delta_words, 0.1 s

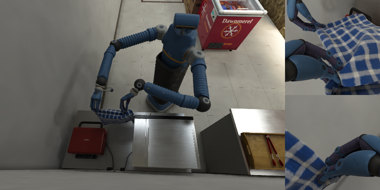R -359 990 403, -13 62 -77, -4 -78 -62, 2, tips 16 27 145, 22 45 143, 5 43 143, -11 42 138. L -123 988 396, -2 67 -74, 100 2 -1, 0, tips 12 -37 144, 26 -46 143, 3 -50 146, -11 -44 138. Camera 2267, 0 88 48, 100 0 0

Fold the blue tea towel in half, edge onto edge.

R left 1 up 4 tipaway 0 close 2t502533496i496482490m500490493r500500499 L up 3 away 1 tipaway 0 open 1t506467493i492517491m502517490r500502499
